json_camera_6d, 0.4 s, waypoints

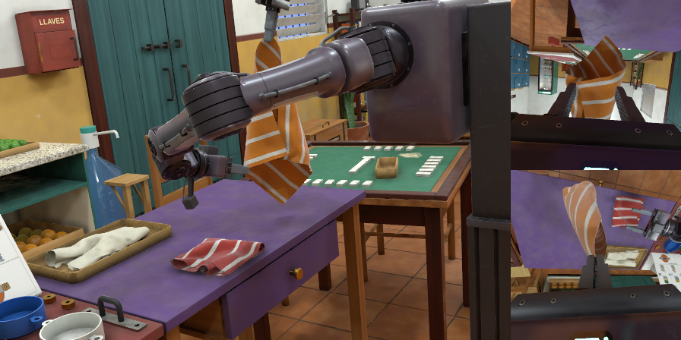R 34 -335 1511, -14 97 19, -35 13 -93, 2. L -54 -1 1433, 59 9 80, -80 -7 59, 59. Base. Camera 1341, -11 -96 -24
{"right": {"position": [0.034, -0.335, 1.511], "rotation": [0.926, 0.198, -0.322, -0.350, 0.127, -0.928], "gripper": 0.002}, "left": {"position": [-0.054, -0.001, 1.433], "rotation": [-0.106, 0.994, -0.033, -0.802, -0.066, 0.594], "gripper": 0.059}, "base": [0.000, 0.000, 0.000]}

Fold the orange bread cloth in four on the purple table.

{"right": {"position": [0.035, -0.334, 1.516], "rotation": [0.912, 0.106, -0.395, -0.391, -0.055, -0.919], "gripper": 0.000}, "left": {"position": [-0.054, -0.001, 1.433], "rotation": [-0.106, 0.994, -0.032, -0.802, -0.067, 0.594], "gripper": 0.059}, "base": [0.000, 0.000, 0.000]}
